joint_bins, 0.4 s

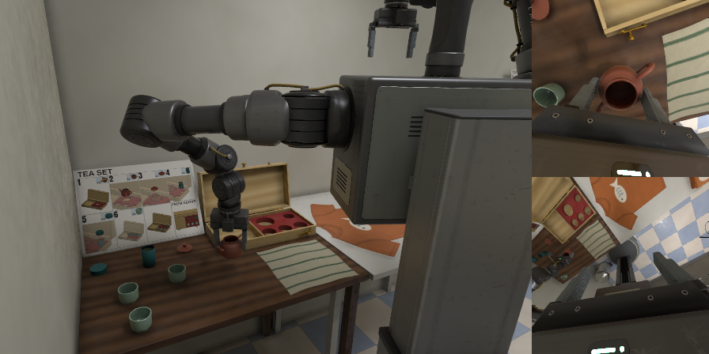R joints 167 -5 -147 82 -24 83 -171, 453 -65 672, 0 0 -100, 0 -100 0, 110. L joints 84 71 -123 126 -52 -28 129, 344 417 92, 13 -2 -99, -13 -99 0, 73. Torso joints 820. Base. Camera -597 385 619, 95 -7 -31, -7 -100 2

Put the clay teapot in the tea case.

127 128 127 127 128 128 128 255 130 117 131 121 125 134 129 147 128 128 128 128
